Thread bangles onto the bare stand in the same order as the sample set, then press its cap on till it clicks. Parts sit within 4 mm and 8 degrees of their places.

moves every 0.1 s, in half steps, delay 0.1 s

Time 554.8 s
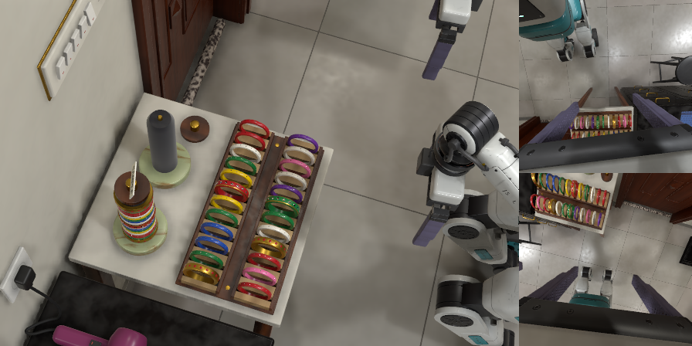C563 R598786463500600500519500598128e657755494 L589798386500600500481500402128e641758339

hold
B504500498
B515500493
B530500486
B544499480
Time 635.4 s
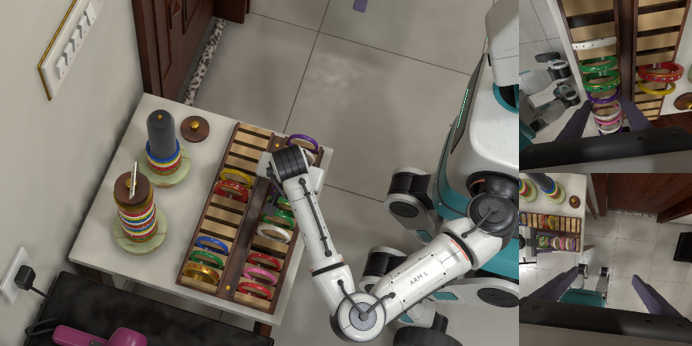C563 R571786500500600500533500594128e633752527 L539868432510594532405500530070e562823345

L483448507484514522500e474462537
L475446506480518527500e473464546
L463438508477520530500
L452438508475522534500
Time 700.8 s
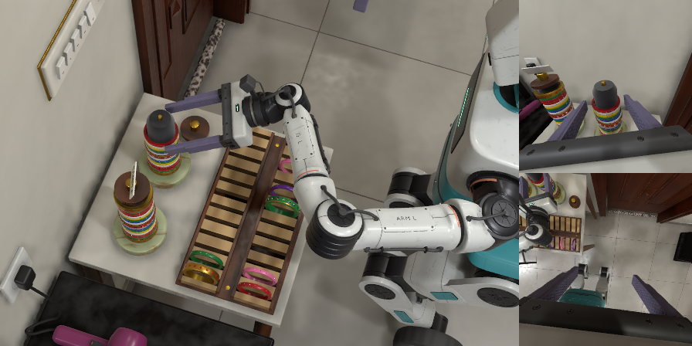C563 R571786500500600500533500594128e633752527 L476842445409540496494496600087e551803374

L558506457520484473500
L557512442525480466500e515492446
L557516429526476463500e519494441
L554518420529472460500e524500434
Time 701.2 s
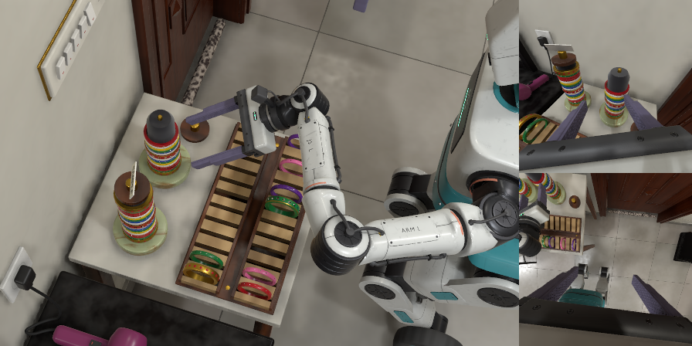C563 R571786500500600500533500594128e633752527 L488843435420560493479483596087e554801363

L553522411530468458500
L554524404531468456500
L552526402531468454500
L549526401531466454500
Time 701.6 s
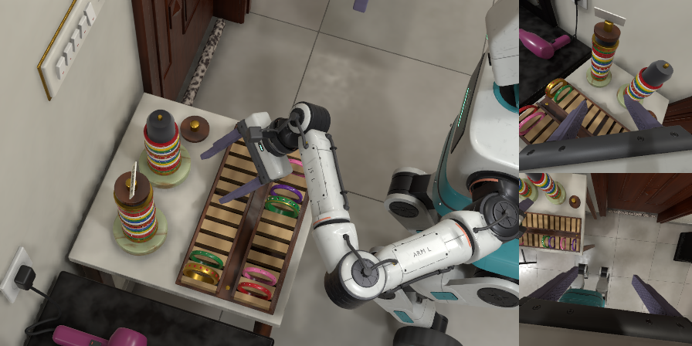C563 R571786500500600500533500594128e633752527 L500848416444583494452473583087e562805346

L544526401530466453500
L543524403529466455500
L540524406529468455500
L537524409528468457500
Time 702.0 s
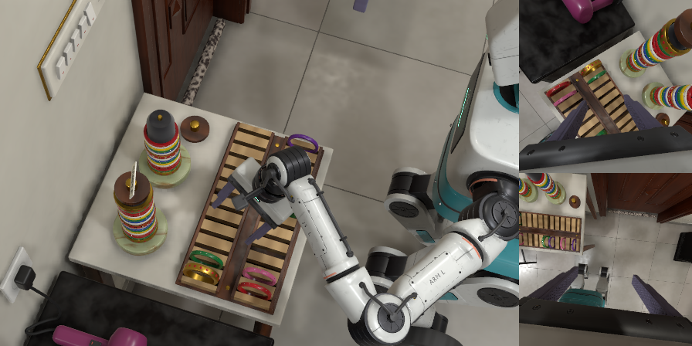C563 R571786500500600500533500594128e633752527 L510853394475597505424477561087e572810332

L532524416527470461500
L529524425524474464500
L524520434522476470500
L518516449517482476500
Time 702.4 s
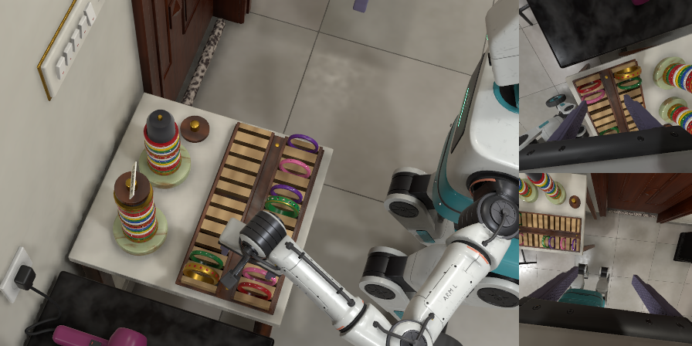C563 R571786500500600500533500594128e633752527 L517858377500597523409491540087e580814325

L511512464512488483500
L506508477507490488500
L505506487505494493500
L503504492501498496500
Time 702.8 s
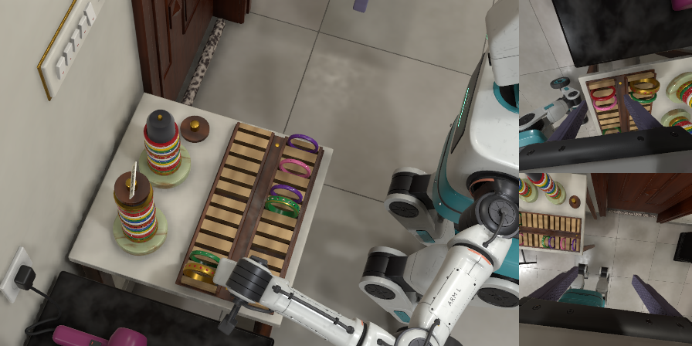C563 R571786500500600500533500594128e633752527 L519861370509594532405499531087e582815324

L501502496501498498500
hold
hold
hold
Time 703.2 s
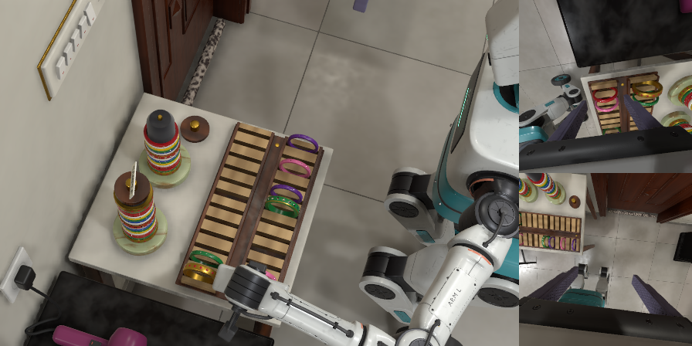C563 R571786500500600500533500594128e633752527 L520861369510594533404500529087e582815324

L500518500
L500538500
L500548500
L500548500
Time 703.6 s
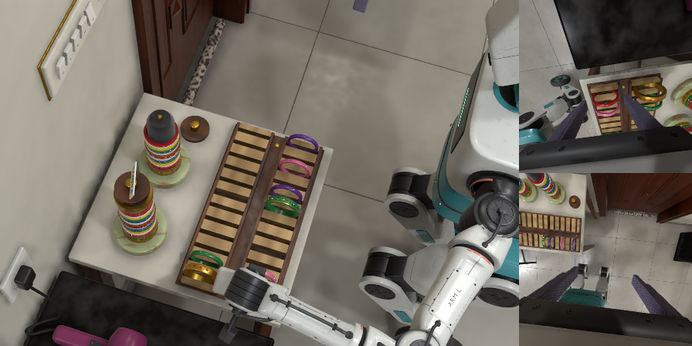C563 R571786500500600500533500594128e633752526 L520868369510594533404500530087e583816323

L500536500
L500522500500500500474
L500510500
hold
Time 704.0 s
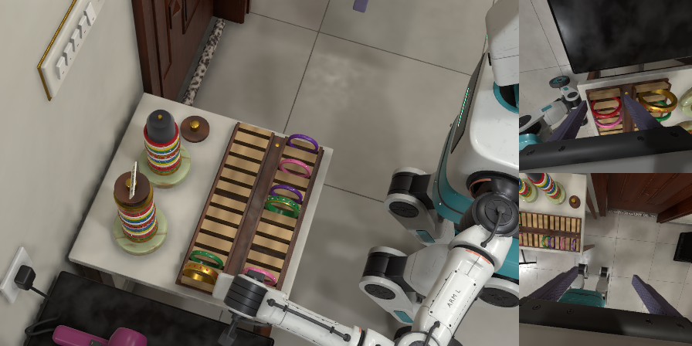C563 R571786500500600500533500594128e633752526 L520873369510594532404500530087e583817323

hold
L500500500
hold
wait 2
L500480500
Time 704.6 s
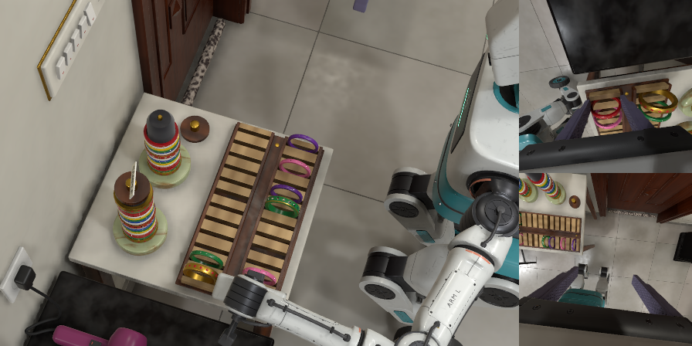C563 R571786500500600500533500594128e633752527 L520873369510594532404500530070e584817323

L497460501e496486505
L486448510494506506500
L474444520486512514500
L463442533481518523500
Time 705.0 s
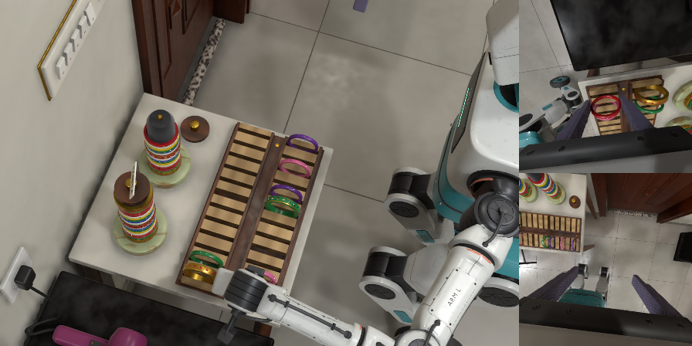C563 R571786500500600500533500594128e633752527 L518865370508595529405498532070e580814325

L454438545477522530500
L448436556473524535500
L445436565471526540500e462468540
L446440572472528543500e466464541
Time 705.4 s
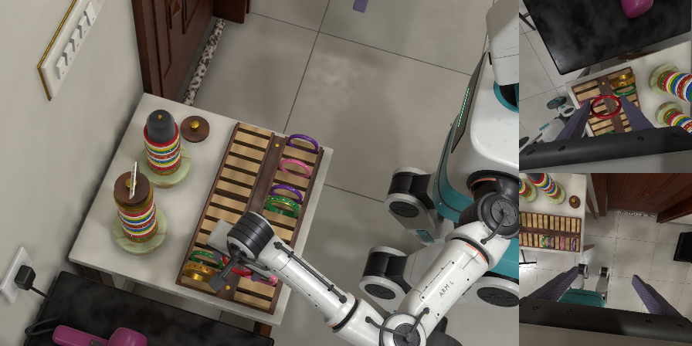C563 R571786500500600500533500594128e633752527 L507851381489599511414484549070e572808333

L445442576471528545500
L444444580470530547500
L444446584470530547500
L444450586470530547500
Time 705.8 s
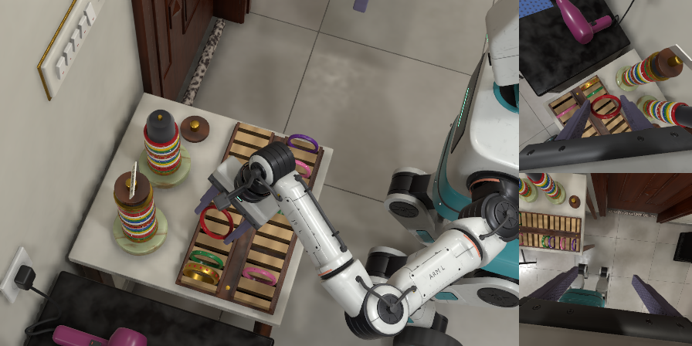C563 R571786500500600500533500594128e633752526 L495839398457590496436472571070e564802344

L445452589471530545500
L444456590471530545500e473480558
L445460593469530544500e476480560
L447464594471528540500e477484564
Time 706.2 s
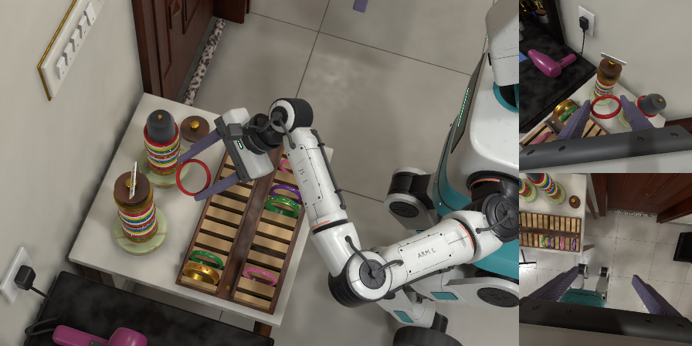C563 R571786500500600500533500594128e633752526 L483828417428569490463474589070e558797357

L449470590471526539500
L454482586473524533500
L460494577475520529500
L468506559477516522500
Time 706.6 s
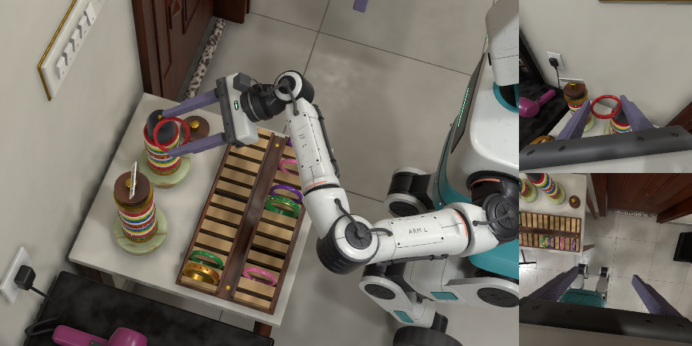C563 R571786500500600500533500594128e633752526 L472823437411545493486488598070e553796371

L477514541483512513500
L485512524490508509500
L493510514494504506500
L496506505
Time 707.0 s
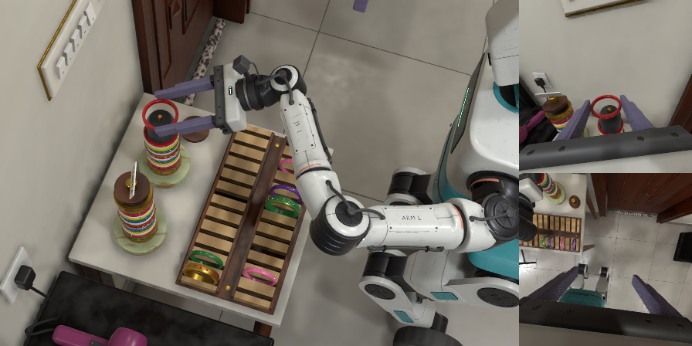C563 R571786500500600500533500594128e633752526 L468825445406535495494498600070e552798377

L497502501498500499500
hold
L500500500
hold
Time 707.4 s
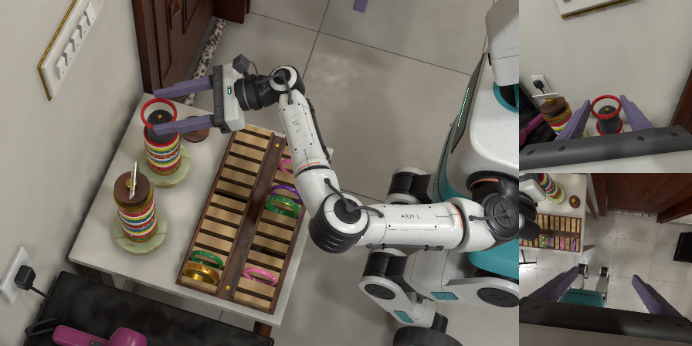C563 R571786500500600500533500594128e633752527 L467825446406535495495500600070e552798377

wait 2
L500514500499502502500
L502528501
L500542500
L500548500
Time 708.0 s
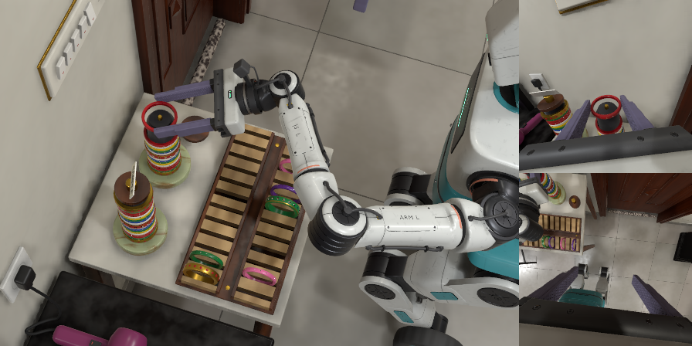C563 R571786500500600500533500594128e633752527 L468831446406534496495500600070e551801377

L500546500
L500540500
L500526500
L500516500500500500517
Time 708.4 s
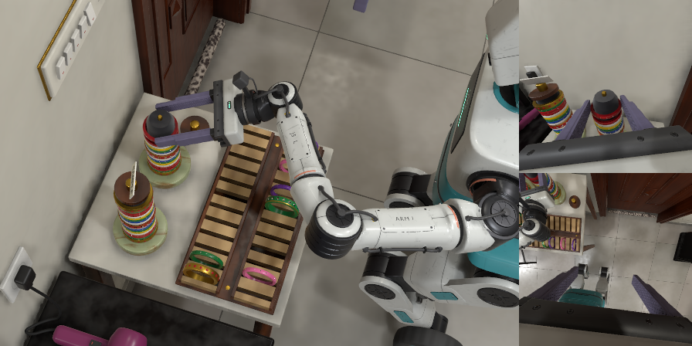C563 R571786500500600500533500594128e633752527 L468839446406534496495500600070e550805377

L502506501
Le501492504
L500502500
hold
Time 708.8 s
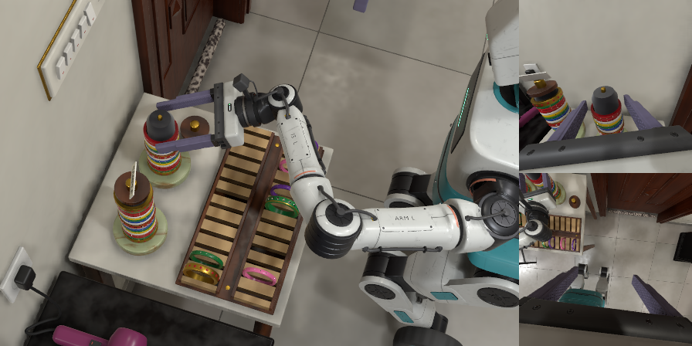C563 R571786500500600500533500594128e633752527 L468840446406534496496500600087e550804377

hold
L519498500503498492500
L540496500507498486500
L553496494512494479500
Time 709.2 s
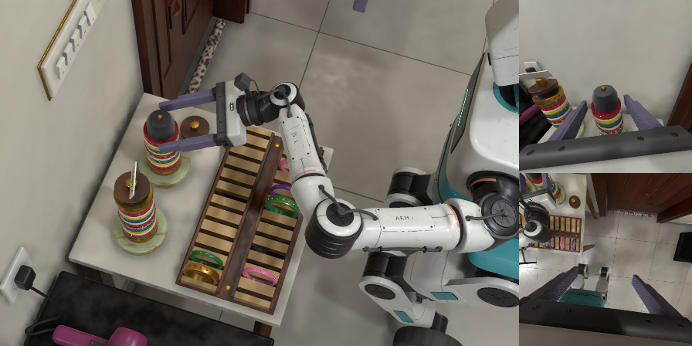C563 R571786500500600500533500594128e633752527 L472840446408539496495498600087e551803376

L557502482516490472500
L558508468521484465500
L555512454523478459500
L548516443526474456500
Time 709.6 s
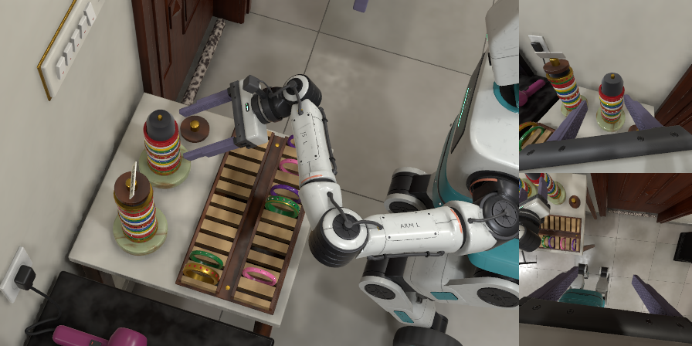C563 R571786500500600500533500594128e633752527 L484841440421561494482486597087e552801370

L543520435528470453500
L535526426530468453500
L528528421529468455500
L520530416529466455500
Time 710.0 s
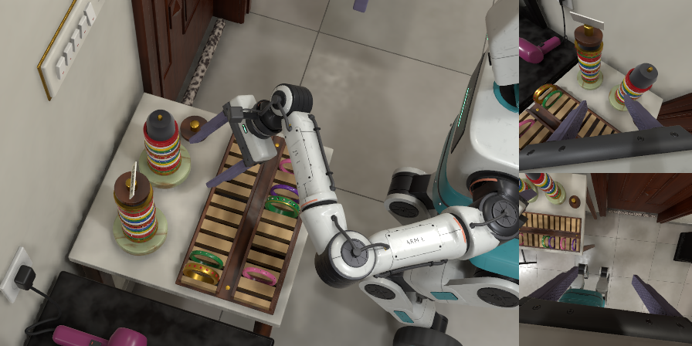C563 R571786500500600500533500594128e633752527 L492846424447585495454476586087e555804359

L515532416529466455500e520512452
L511534417528466457500
L506530419528464457500
L502530422528464459500
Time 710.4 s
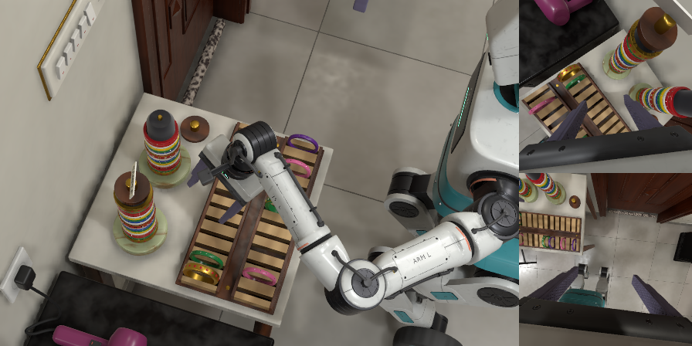C563 R571786500500600500533500594128e633752527 L495853406478597506426479564087e559807349

L501530426527466461500
L500528434526468463500
L499524442525470466500
L497518454520476475500
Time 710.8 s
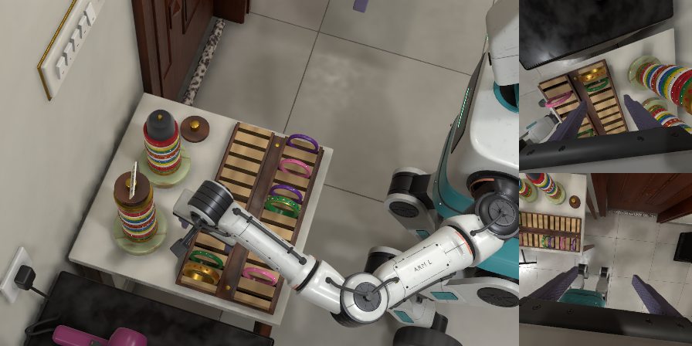C563 R571786500500600500533500594128e633752527 L495859391502597524409492541087e560811347

L497514467513482481500
L499510480509488488500
L498504489505492493500
L500502494501494496500
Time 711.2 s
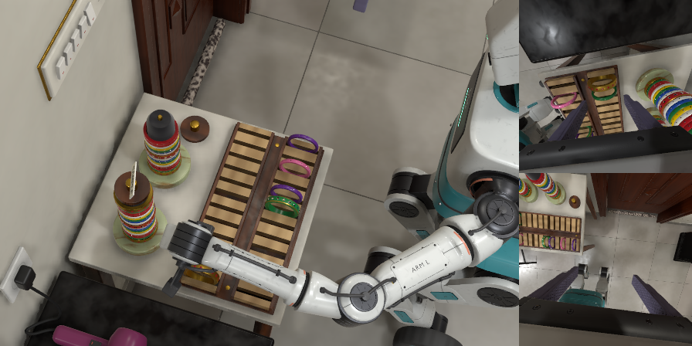C563 R571786500500600500533500594128e633752527 L495861386510594532405499531087e560813348

L500502500501498498500
hold
L500500500
hold
hold
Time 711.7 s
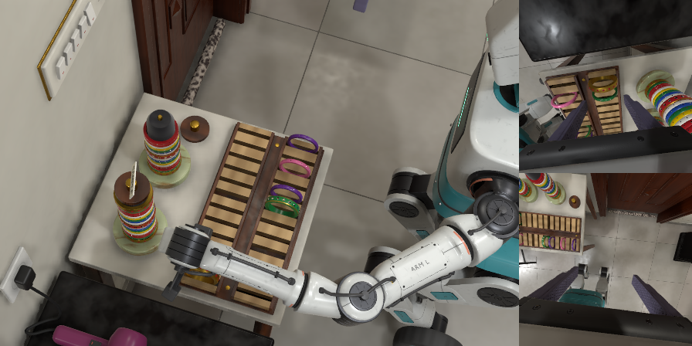C563 R571786500500600500533500594128e633752527 L495861386510594533405500530087e560813348

L498520499
L498538499
L500548500
L500546500
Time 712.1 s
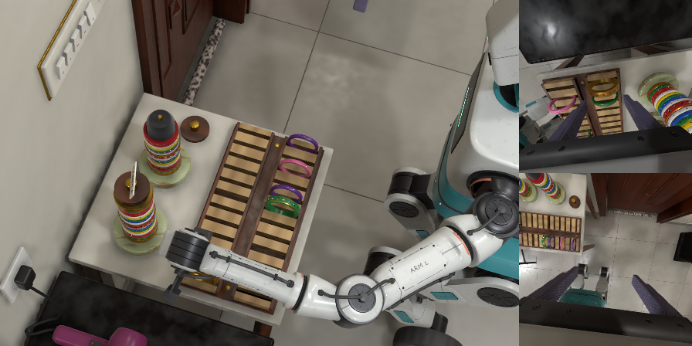C563 R571786500500600500533500594128e633752527 L495868386510594533405500530087e560816347

Re501500498 L500536500e504508495
L500524500500500500474
L500510500
hold
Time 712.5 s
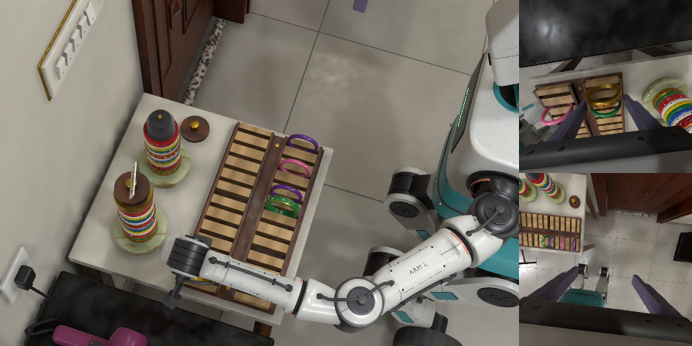C563 R571786500500600500533500594128e633752526 L495874386510594533405500530087e560817347

hold
hold
hold
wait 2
L500480500
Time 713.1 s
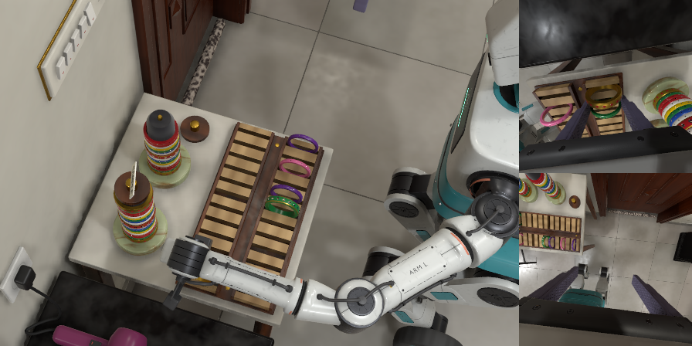C563 R571786500500600500533500594128e633752526 L495873386510594533405500530070e560817346

L499460502499500502500
L498450506493504508500
L496448511486512516500
L491444518480518525500
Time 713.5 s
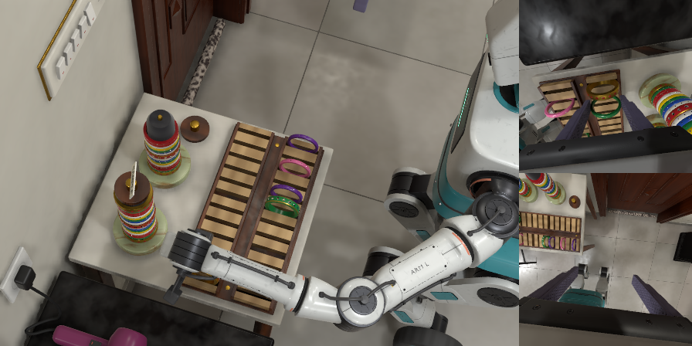C563 R571786500500600500533500594128e633752526 L494865387507595529405497532070e561813346

L489438524477522530500
L485434531475526534500
L479432539472528537500e497462514
L475432551471528540500
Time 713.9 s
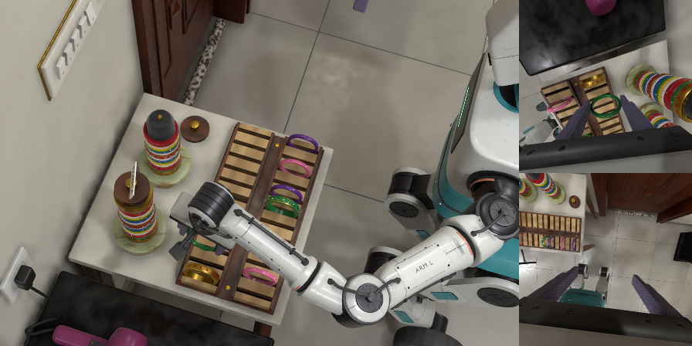C563 R571786500500600500533500594128e633752526 L491851393487598512415483550070e561807348

L472430560470530542500
L467432569468530542500
L462436576467530544500
L461442584469530544500
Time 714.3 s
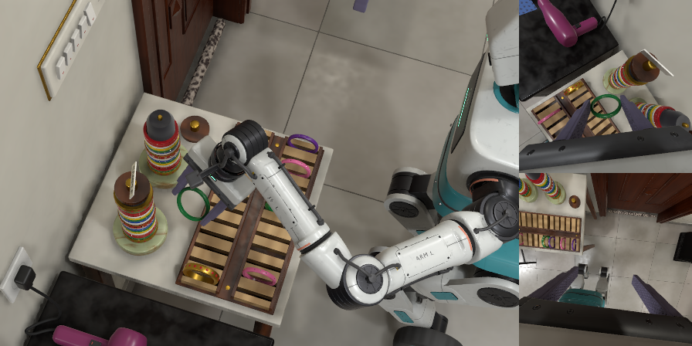C563 R571786500500600500533500594128e633752526 L485836406458590495436474572070e558800356

L459446589469530544500
L458456593467530544500e485478560
L459466596467530544500e488482557
L463478591469532544500
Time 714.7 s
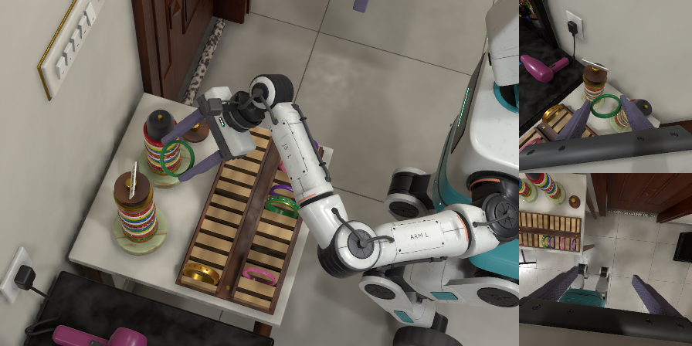C563 R571786500500600500533500594128e633752526 L476826426429569488463478590070e554795369

L466490583470530542500
L472504566472526537500
L480512548477522530500
L489512530482516521500
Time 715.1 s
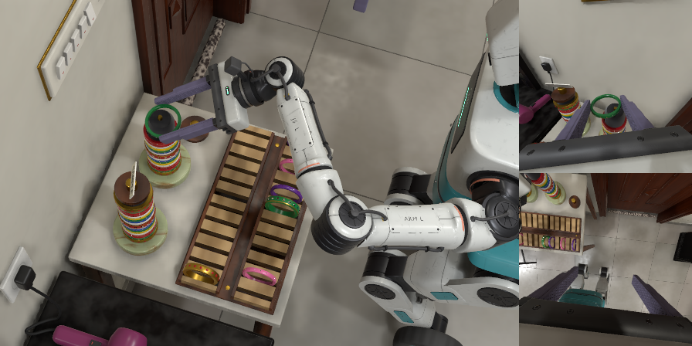C563 R571786500500600500533500594128e633752526 L469824443410543492487492599070e552797376

L495510515489510513500
L497506508494506506500
L497502501497502503500
hold
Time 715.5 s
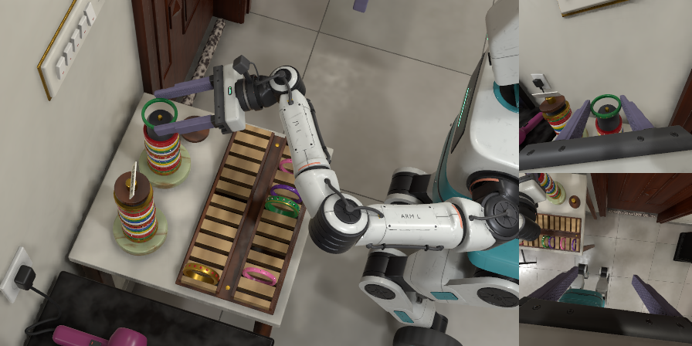C563 R571786500500600500533500594128e633752526 L468826446406534495495500600070e552798377

hold
L500510500
L500522500
L500534500
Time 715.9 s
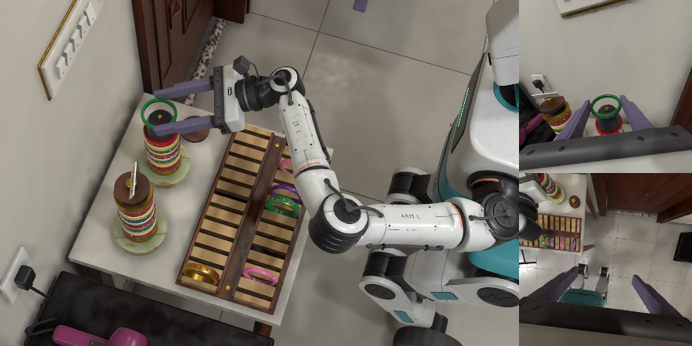C563 R571786500500600500533500594128e633752526 L468827446406534495495500600070e551799377

L500542500
L500540500
L500532500
L502522501
